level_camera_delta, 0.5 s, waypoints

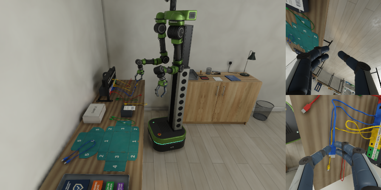R -78 770 1888, -39 92 -7, -92 -40 -3, 8, tips 0 -14 145, 12 10 146, -12 11 147. L 154 686 1302, -24 88 -41, 93 33 16, 22, tips 0 20 146, 12 -19 147, -12 -19 147. Base. Camera 1706, 0 46 89, 100 1 0

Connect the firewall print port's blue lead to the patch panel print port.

R447441495514435524492t500508497i500494498m500492497 L500500500500500500499t500500500i500500500m500500500
